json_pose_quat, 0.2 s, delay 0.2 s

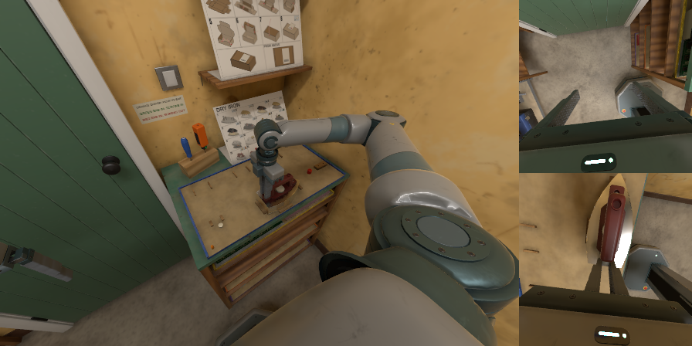R 459 -304 98, 0 0 -100, -100 1 0, 16. L 496 345 142, 0 0 -100, 0 -100 0, 128. Base. Head -34 44. Camera 122 -46 622, 59 -40 -70, -56 -83 0
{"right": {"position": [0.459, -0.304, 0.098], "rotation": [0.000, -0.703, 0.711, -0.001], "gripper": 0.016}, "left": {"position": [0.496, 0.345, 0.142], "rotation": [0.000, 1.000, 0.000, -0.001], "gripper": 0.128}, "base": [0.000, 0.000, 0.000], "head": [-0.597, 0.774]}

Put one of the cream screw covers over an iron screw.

{"right": {"position": [0.459, -0.304, 0.099], "gripper": 0.031}, "left": {"rotation": [0.001, 1.000, 0.000, -0.002]}}
